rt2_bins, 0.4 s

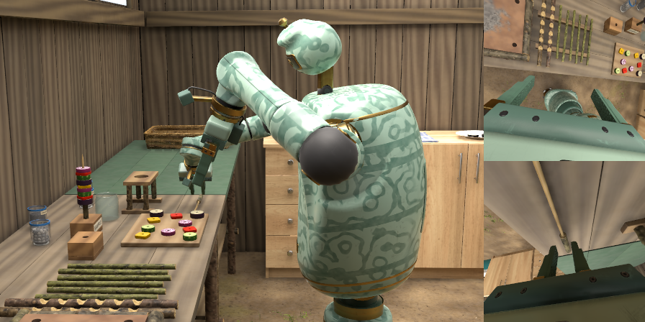R 499 -618 52, 2 -56 -83, 100 3 0, 27. L 349 285 327, 37 -23 -90, -9 -97 21, 110. Base. Camera 180 1533 586, 7 -98 -19, -100 -7 -1

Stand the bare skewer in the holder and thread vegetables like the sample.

0 129 110 105 127 128 127 192 128 128 128 128 128 128 0 128 128 128
